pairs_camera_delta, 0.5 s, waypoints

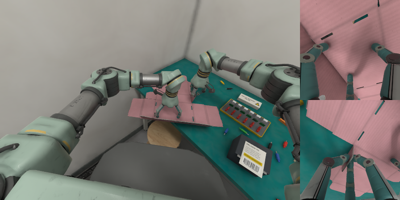R 273 -33 703, 0 65 76, -99 -10 9, 0, tips 0 -9 147, 5 4 147, -5 4 146. L 104 67 675, 0 65 76, 5 -76 65, 119, tips 0 67 147, 59 -33 147, -59 -33 146. Base. Head 9 49. Camera 1373, 0 -65 -76

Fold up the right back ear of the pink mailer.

R: position x=-8 y=+10 z=-13 rotation rx=+2.4 ry=+0.6 rz=+0.1 grip=+44 thumb thumb_x=+0 thumb_y=+31 thumb_z=-23 index index_x=-35 index_y=-21 index_z=-37 middle middle_x=+34 middle_y=-20 middle_z=-36 | L: position x=+0 y=+9 z=+11 rotation rx=-1.8 ry=-1.2 rz=+1.2 grip=+1 thumb thumb_x=+0 thumb_y=+1 thumb_z=+0 index index_x=+0 index_y=+0 index_z=+0 middle middle_x=+0 middle_y=+5 middle_z=+1 | base forward=+0 left=+0 turn_left=+0.0
